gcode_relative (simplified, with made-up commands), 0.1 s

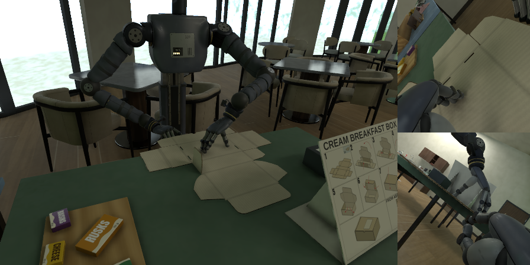R 307 -84 716, 57 36 -74, 62 40 67, 0, tips 33 78 94, 29 110 122, 5 41 64, -10 37 59, -22 37 55. L 507 37 794, 14 -1 -99, -8 100 -2, 96, tips 14 13 123, 21 -103 125, 4 -104 125, -12 -107 122, -28 -105 102. Base. Camera 1348 -349 1311, -84 31 -44, 33 94 3

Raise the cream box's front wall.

T1 G91 G1 X1.8 Y-0.5 Z1.3 A0.2 B0.0 C0.5 S0.0
